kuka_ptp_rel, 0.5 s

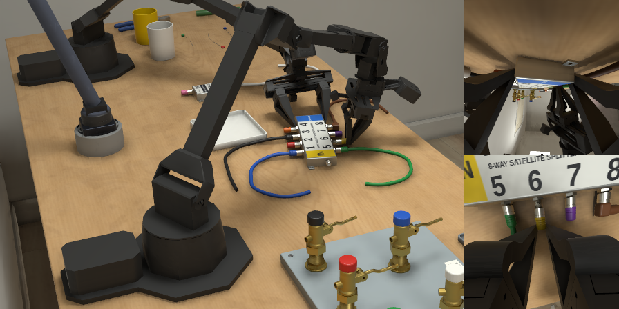R joints 29 40 70 8 78 45, 481 -210 17, -18 6 -98, 33 94 -1, 10. L joints 47 55 55 55 43 -79, 438 -97 16, -3 -78 -63, 100 -4 0, 65. Camera -152 -1491 731, 25 85 -46, 95 -31 -5

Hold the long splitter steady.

R: PTP_REL {A1 0.50, A2 -0.02, A3 0.27, A4 -0.13, A5 0.98, A6 0.01}
R: GRIP(5.8)
L: PTP_REL {A1 0.19, A2 -0.56, A3 1.33, A4 0.27, A5 -2.09, A6 1.11}
L: GRIP(64.1)
